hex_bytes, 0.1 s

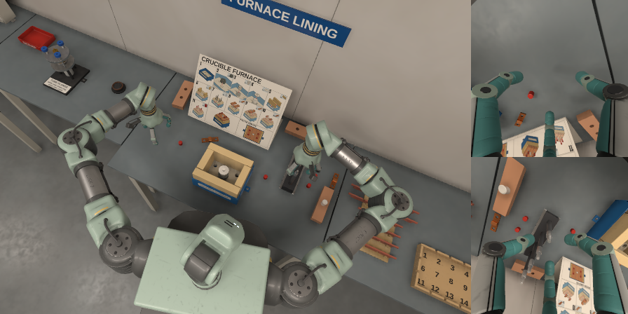R 295 975 454, 0 100 1, -90 -1 43, 55, tips 0 -36 147, 31 18 147, -30 18 147. L -277 1072 655, 0 100 1, -90 0 43, 94, tips 0 55 147, 48 -28 147, -48 -27 147. Base. Camera 1953, 5 89 45, 100 -6 0

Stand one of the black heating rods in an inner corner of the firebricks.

8027FD7F97F78077FE9BA800800800800800800800800800800800800800800800558800800800800800800800800800800800800
